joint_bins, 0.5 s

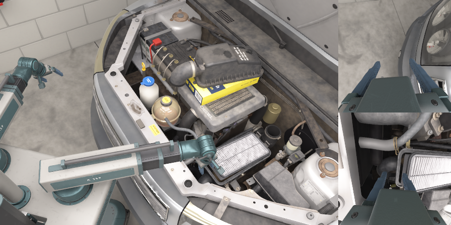R joints 64 54 45 4 -81 -109, 298 -647 879, 13 -12 -98, 69 -70 17, 43. L joints 6 5 34 0 -60 28, 606 224 908, 50 5 -86, 49 -84 24, 80. Torso joints 625. Camera -268 -589 2014, 58 12 -80, 23 -97 2

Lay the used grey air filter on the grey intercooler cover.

135 116 116 145 156 116 140 128 128 128 128 128 128 255 128
